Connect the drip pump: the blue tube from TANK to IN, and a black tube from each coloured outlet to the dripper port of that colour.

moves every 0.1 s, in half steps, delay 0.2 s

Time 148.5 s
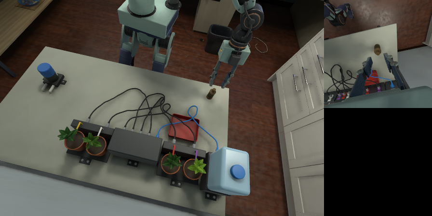C563 R574644361497598479599500483044e515526413

R502540501
R500532500
R500524500
R500512500
hold
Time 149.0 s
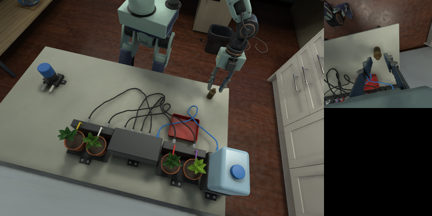C563 R575653361497598479599500483044e518530410

hold
R500500500500500500468
hold
hold
hold
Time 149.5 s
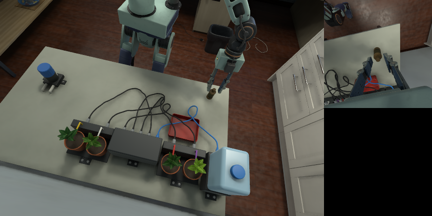C563 R575655361497598479599500483038e519531409

hold
hold
hold
R500500500500500500495
hold
hold
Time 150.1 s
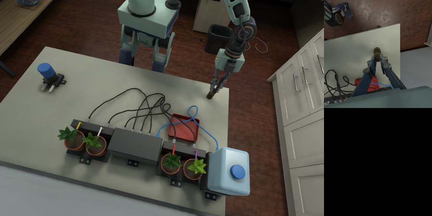C563 R575655361497598479599500483015e519531409

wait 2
R491488495
R478478490
R450482478
R426494469
R421500465
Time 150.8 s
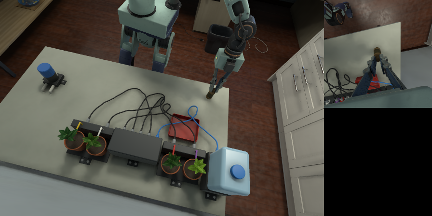C563 R572652360497598479599500483015e517529410

R428502469
R452512480501500502500
R478518490
R495514496
hold
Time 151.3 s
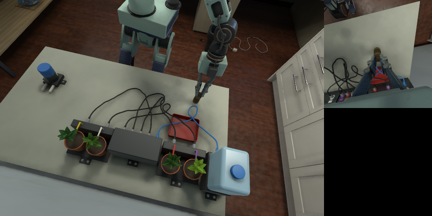C563 R554652352497598480599500484015e507526408

hold
R500502500500500500523
R500500500
hold
hold
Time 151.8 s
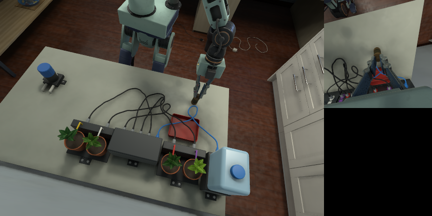C563 R554654351496598480599500483015e508527407

hold
hold
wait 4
R500476500
R499450502500500500504
R500420506
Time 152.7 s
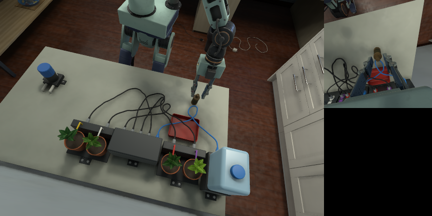C563 R554654351496598480599500483038e508527407

R504404514500500500514
R506400529
R509408540500500500512
R508434538
R507458527
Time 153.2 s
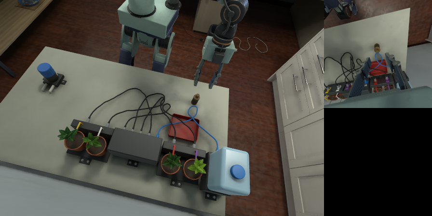C563 R554633355497598479599500484054e501518418

R504480514
hold
hold
R501502498
hold
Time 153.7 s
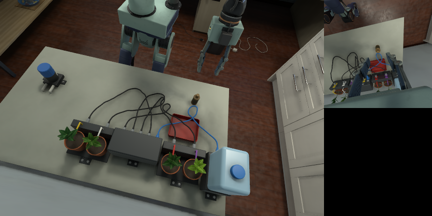C563 R556622361497598479599500484060e499513426

hold
hold
R499500498
hold
hold
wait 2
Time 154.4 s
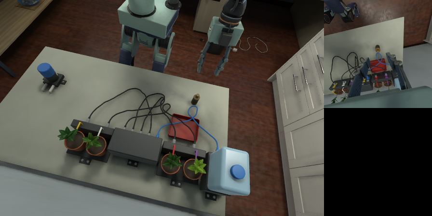C563 R556622361496598479599500484060e499513425

hold
hold
hold
hold
hold
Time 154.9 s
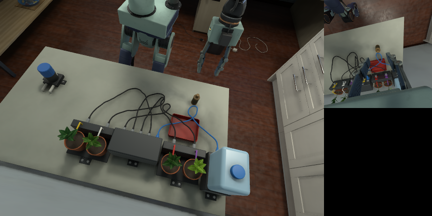C563 R556622361496598479599500484060e499513425

hold
hold
hold
hold
hold
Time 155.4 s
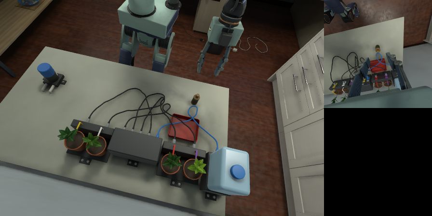C563 R556622361496598479599500484060e499513425

done
